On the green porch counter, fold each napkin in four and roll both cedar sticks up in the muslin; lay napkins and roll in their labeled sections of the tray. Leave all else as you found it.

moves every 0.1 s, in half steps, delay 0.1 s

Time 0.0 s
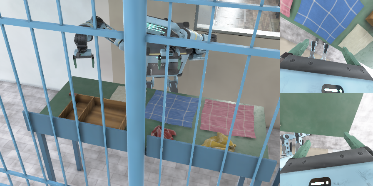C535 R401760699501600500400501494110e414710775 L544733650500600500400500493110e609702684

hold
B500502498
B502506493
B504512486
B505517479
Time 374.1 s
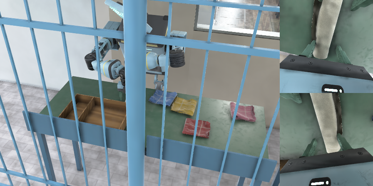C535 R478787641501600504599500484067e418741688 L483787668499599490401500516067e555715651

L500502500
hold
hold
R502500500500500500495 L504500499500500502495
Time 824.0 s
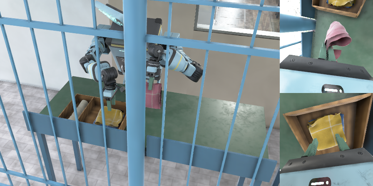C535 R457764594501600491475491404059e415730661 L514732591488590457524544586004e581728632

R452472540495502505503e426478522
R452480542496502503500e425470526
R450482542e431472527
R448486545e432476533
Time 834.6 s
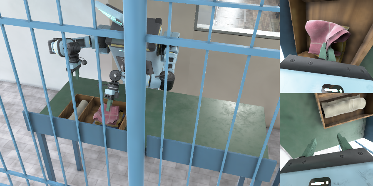C535 R396751640496598483474482405069e353723707 L451777597480582447529557577004e539741628

L488500504
hold
hold
hold
L496500503498500500500
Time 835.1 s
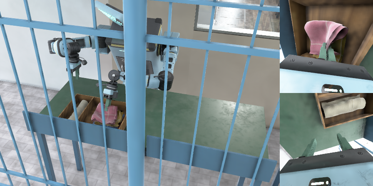C535 R396751640496598483474482405069e353723707 L449777598479582447530557577004e537741628

L492502503
L488504504498500500500
L486504504498500500500
L486502504498500500500
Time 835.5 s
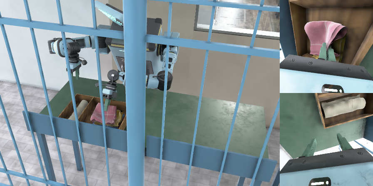C535 R396751640496598483474482405069e353723707 L447777599479581446530558576004e535741628

L486502504496500501500
L488502504
L490502504
hold
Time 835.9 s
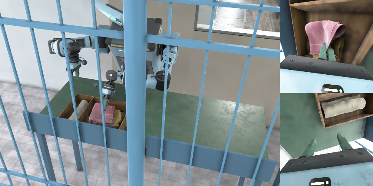C535 R396751640496598483474482405069e353723707 L444778600479580444530560575004e533741629

hold
L500500500
hold
L500500502
L501504504498500502500
L501510506
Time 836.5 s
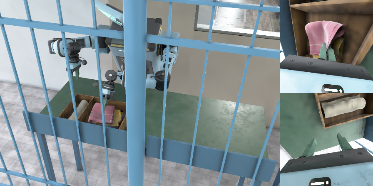C535 R396751640496598483474482405069e353723707 L444778600479580444530560575004e532741629

L503508504498500500500
L504504501498500500500
L510502498
L514500496
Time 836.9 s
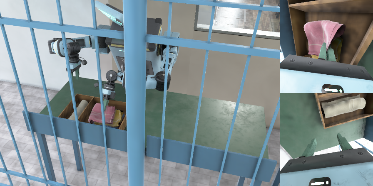C535 R396751640496598483474482405069e353723707 L444779601478579443529561574004e533743629

L515498496
L515500496
hold
hold
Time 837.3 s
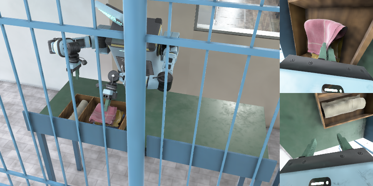C535 R396751640496598483474482405069e353723707 L448779600478579443529561574004e536743628

L500500500
hold
hold
L504500499
L506500499500498500500
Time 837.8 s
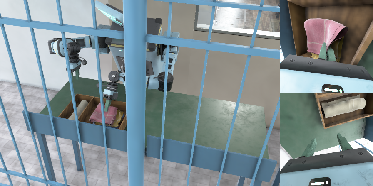C535 R396751640496598483474482405069e353723707 L448779600478579443529561574004e537743628

L510500496500496500500
L510500496500496500500
L510502496500496500500
L510502498
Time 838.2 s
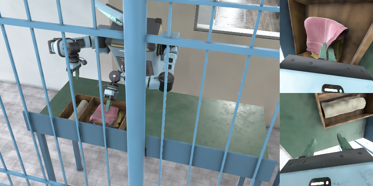C535 R396751640496598483474482405069e353723707 L450779599479579443527561574004e538743628

L506500499
hold
hold
L496500501
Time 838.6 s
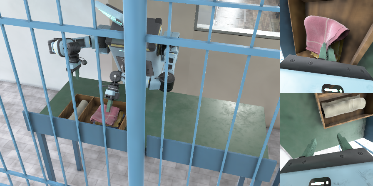C535 R396751640496598483474482405069e353723707 L451779599480579442527561575004e539743628

L494500501
L492500503
L490500504
L490500502
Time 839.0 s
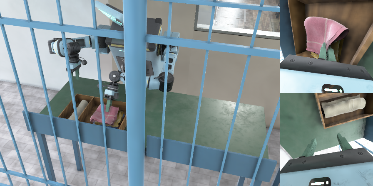C535 R396751640496598483474482405069e353723707 L450779599480579442527561575004e538743628

L490500502e490492500
L492500503
L492500503
hold
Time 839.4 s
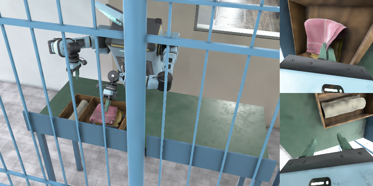C535 R396751640496598483474482405069e353723707 L448779600480579442527561575004e536742628

hold
hold
L499498496500500500510
L499494492500500500519
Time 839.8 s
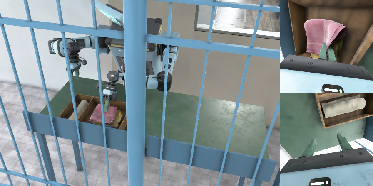C535 R396751640496598483474482405069e353723707 L447779600480579442527561575005e535742628

L497492492
L497494492500500500509
L497494492
L497494492
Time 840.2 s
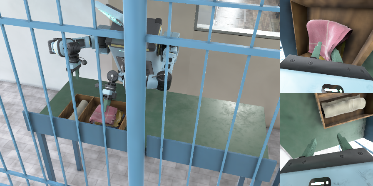C535 R396751640496598483474482405069e353723707 L447778598480579442527561575032e535742628

hold
hold
hold
L501494504
L504486510
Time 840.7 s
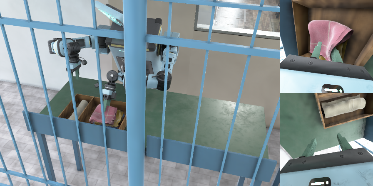C535 R396751640496598483474482405069e353723707 L446777597480579442527561575032e534741628

L506482513
L506482515
L506480515
L506478515
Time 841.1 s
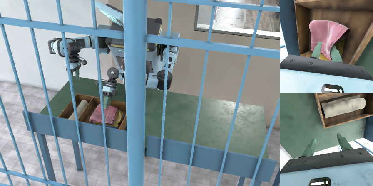C535 R396751640496598483474482405069e353723707 L447773600480579442527561574032e535740628

L506478515
L504480515
L504484514
L504486512
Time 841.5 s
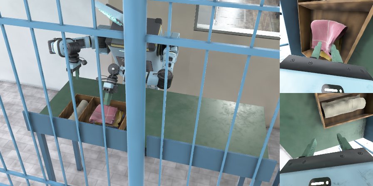C535 R396751640496598483474482405069e353723707 L449769604480579442527561574032e535738628

hold
hold
L500500500
hold
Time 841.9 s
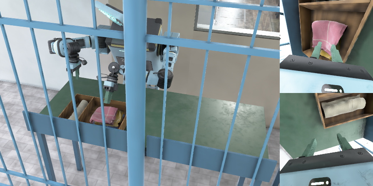C535 R396751640496598483474482405069e353723707 L449767605480579442527561574032e536737628

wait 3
L499498494508498499510
L500494488517498495522
L502494486521498493500
L502496486521498493515
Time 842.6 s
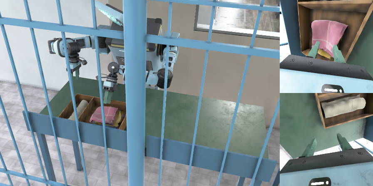C535 R396751640496598483474482405069e353723707 L449767604482583447527556578051e535736628

L501498484523498494500
L501498482527498494515
L503502479529498491500
L503504477529498491512
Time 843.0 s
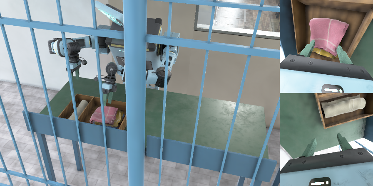C535 R396751640496598483474482405069e353723707 L449766600486592463528540588080e531735628

L502508473529496493500
L502514471529496493510
L502522471531498493500
L502528475530498495503
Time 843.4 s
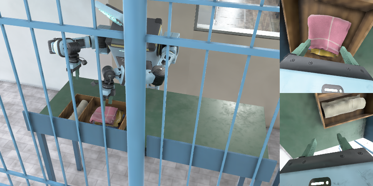C535 R396751640496598483474482405069e353723707 L450768595492598484527517595102e524733630

L504530487520498497500
L503530495512498498500
L502530500
L500530500
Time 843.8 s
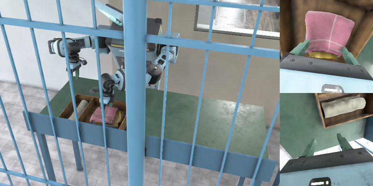C535 R396751640496598483474482405069e353723707 L450774592495600501527500596105e517733633

L500530500
L500530500
L500530500
L500526498
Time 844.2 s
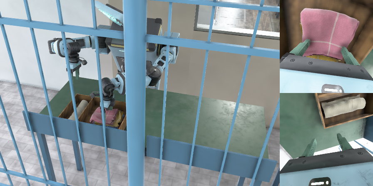C535 R396751640496598483474482405069e353723707 L450781592495600501527500596105e517736633

L500518500
hold
hold
hold
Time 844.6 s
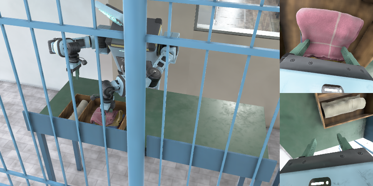C535 R396751641496598483474482405069e353723707 L450784592495600501526500596105e517738633

hold
L500504498
hold
L500506500
L500506500
L500506500
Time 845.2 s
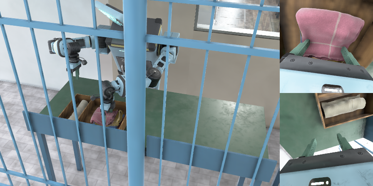C535 R396751641496598483474482405069e353723707 L450785592495600501527500596105e517739633

hold
L500506500
hold
L500508498
hold
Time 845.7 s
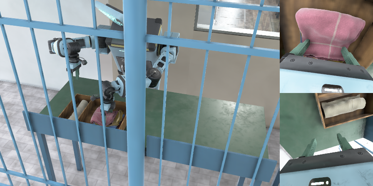C535 R396751641496598483474482405069e353723707 L450785592495600501527500596105e517739633

hold
L498506500
L498508500
hold
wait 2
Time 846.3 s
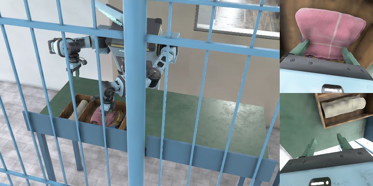C535 R396751641496598483474482405069e353723707 L450785592495600502527500596105e517739634

L500492500
L500482500
L500476498
L500470498
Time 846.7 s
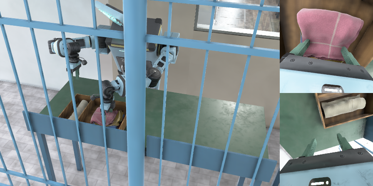C535 R396751640496598483474482405069e353723707 L450784592495600502526500596105e517738633

L500466500
L498466500
L500464500
L502464502498500500503
